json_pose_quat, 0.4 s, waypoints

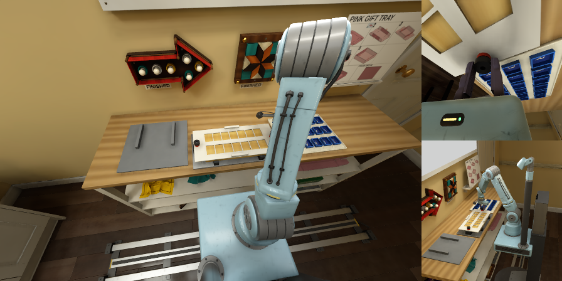R 423 -196 75, 1 1 -100, 97 -23 0, 28. Base. Camera 14 175 614, 59 -8 -80, -13 -99 0
{"arm": {"position": [0.423, -0.196, 0.075], "rotation": [0.001, -0.786, -0.619, -0.005], "gripper": 0.028}, "base": [0.000, 0.000, 0.000]}

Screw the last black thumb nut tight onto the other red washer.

{"arm": {"position": [0.414, -0.205, 0.075], "rotation": [-0.001, -0.980, -0.197, -0.005], "gripper": 0.000}}
